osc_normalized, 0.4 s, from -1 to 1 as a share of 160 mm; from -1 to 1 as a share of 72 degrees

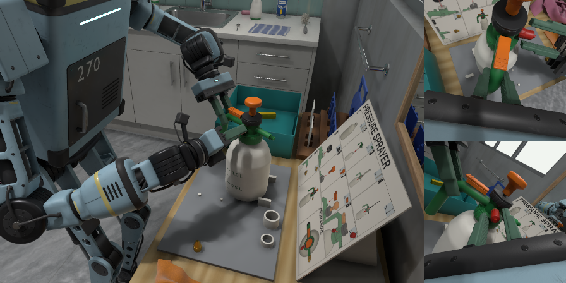R 477 -22 222, 54 84 0, 53 -34 78, 27. L 431 66 207, 55 -34 -76, -53 -85 0, 21. Base. Camera 610 -708 651, -23 80 -55, 96 29 1

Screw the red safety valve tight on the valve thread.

[0.003, -0.003, -0.001, -0.374, -0.587, 0.003, 0.50, 0.000, 0.000, 0.000, 0.000, 0.000, 0.000, 0.85, 0.000, 0.000, 0.000]
